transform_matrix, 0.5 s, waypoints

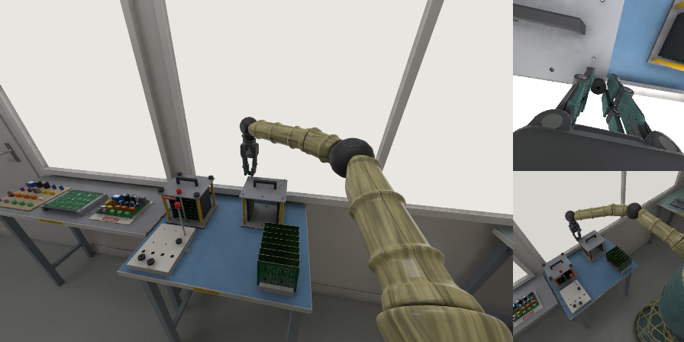R 983 -219 1083, -1 0 -100, 53 84 0, 24. Base. Camera 139 -25 1555, 85 -23 -48, -26 -97 0
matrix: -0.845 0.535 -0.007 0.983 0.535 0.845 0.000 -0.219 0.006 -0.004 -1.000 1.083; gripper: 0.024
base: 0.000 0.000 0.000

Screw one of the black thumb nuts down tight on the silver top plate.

matrix: -0.845 0.535 -0.006 0.984 0.535 0.845 0.001 -0.219 0.006 -0.003 -1.000 1.072; gripper: 0.000
